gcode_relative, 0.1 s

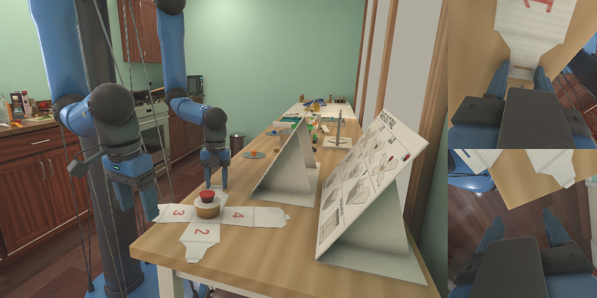R 433 -285 103, 0 14 -99, 100 0 0, 69. L 375 76 12, 0 0 -100, -88 -47 0, 45. Base. Camera 870 -608 376, -54 80 -27, 83 56 -2

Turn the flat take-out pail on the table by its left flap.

T2 G91 G1 X0.0 Y0.0 Z0.0 A0.0 B0.0 C0.0 S41.5
